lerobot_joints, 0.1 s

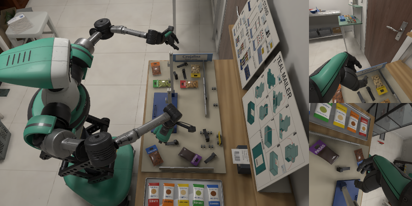R joints 124 22 -126 80 -50 82 -20, 519 -79 958, 6 53 -84, -49 -72 -49, 26, tips 15 27 124, 24 67 125, 6 68 125, -10 40 66, -21 39 60. L joints 65 74 -49 110 36 -93 127, 557 453 1033, 58 -1 -82, -1 -100 0, 22, tips 15 -21 124, 15 -73 126, 6 -43 74, -10 -40 66, -21 -39 60. Torso joints 241. Base. Camera 575 -680 2079, -10 57 -82, 100 6 -7
{"right_j1.pos": 123.6, "right_j2.pos": 22.0, "right_j3.pos": -125.8, "right_j4.pos": 80.1, "right_j5.pos": -50.1, "right_j6.pos": 82.3, "right_j7.pos": -20.4, "right_grip.pos": 27, "right_thumb_x.pos": 15.1, "right_thumb_y.pos": 26.5, "right_thumb_z.pos": 124.2, "right_index_x.pos": 23.7, "right_index_y.pos": 66.9, "right_index_z.pos": 125.2, "right_middle_x.pos": 5.8, "right_middle_y.pos": 67.7, "right_middle_z.pos": 125.2, "right_ring_x.pos": -9.8, "right_ring_y.pos": 40.2, "right_ring_z.pos": 65.9, "right_little_x.pos": -21.2, "right_little_y.pos": 38.7, "right_little_z.pos": 59.6, "left_j1.pos": 64.8, "left_j2.pos": 74.3, "left_j3.pos": -49.1, "left_j4.pos": 110.1, "left_j5.pos": 36.0, "left_j6.pos": -93.0, "left_j7.pos": 127.1, "left_grip.pos": 23, "left_thumb_x.pos": 15.1, "left_thumb_y.pos": -21.1, "left_thumb_z.pos": 124.4, "left_index_x.pos": 14.9, "left_index_y.pos": -73.0, "left_index_z.pos": 125.6, "left_middle_x.pos": 6.1, "left_middle_y.pos": -43.0, "left_middle_z.pos": 73.5, "left_ring_x.pos": -9.9, "left_ring_y.pos": -40.0, "left_ring_z.pos": 66.2, "left_little_x.pos": -21.0, "left_little_y.pos": -38.5, "left_little_z.pos": 59.8, "t1.pos": 240.6, "forward.pos": 0.0, "left.pos": 0.0, "turn_left.pos": 0.0}

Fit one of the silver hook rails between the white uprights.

{"right_j1.pos": 121.5, "right_j2.pos": 19.2, "right_j3.pos": -126.2, "right_j4.pos": 75.4, "right_j5.pos": -56.6, "right_j6.pos": 86.6, "right_j7.pos": -25.5, "right_grip.pos": 27, "right_thumb_x.pos": 15.2, "right_thumb_y.pos": 26.4, "right_thumb_z.pos": 124.2, "right_index_x.pos": 23.7, "right_index_y.pos": 67.0, "right_index_z.pos": 125.2, "right_middle_x.pos": 5.8, "right_middle_y.pos": 67.7, "right_middle_z.pos": 125.2, "right_ring_x.pos": -9.8, "right_ring_y.pos": 40.1, "right_ring_z.pos": 65.8, "right_little_x.pos": -20.5, "right_little_y.pos": 38.9, "right_little_z.pos": 58.8, "left_j1.pos": 64.7, "left_j2.pos": 74.2, "left_j3.pos": -49.2, "left_j4.pos": 110.0, "left_j5.pos": 35.9, "left_j6.pos": -92.9, "left_j7.pos": 127.1, "left_grip.pos": 23, "left_thumb_x.pos": 15.0, "left_thumb_y.pos": -21.2, "left_thumb_z.pos": 124.4, "left_index_x.pos": 14.9, "left_index_y.pos": -71.8, "left_index_z.pos": 125.5, "left_middle_x.pos": 5.9, "left_middle_y.pos": -43.3, "left_middle_z.pos": 73.7, "left_ring_x.pos": -9.9, "left_ring_y.pos": -40.1, "left_ring_z.pos": 65.6, "left_little_x.pos": -21.4, "left_little_y.pos": -38.6, "left_little_z.pos": 59.0, "t1.pos": 241.4, "forward.pos": 0.0, "left.pos": 0.0, "turn_left.pos": 0.0}
